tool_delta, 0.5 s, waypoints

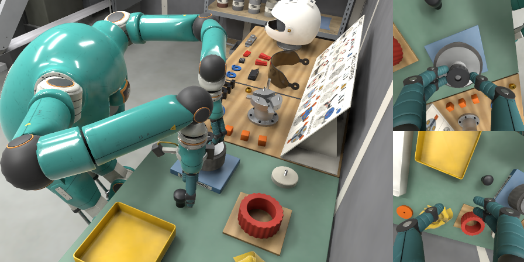R 12 593 520, 0 100 1, -1 -1 100, 55, tips 0 -37 145, 12 36 146, -12 36 146. L 64 662 794, 1 100 1, -63 0 77, 38, tips 0 29 146, 12 -27 147, -12 -27 147. Base. Camera 800, 3 63 78, 100 -4 0

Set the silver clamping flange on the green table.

R500500500500500500501t500500500i500500500m500500500 L500500499500500445481t500475491i500519494m500519494 B500500500
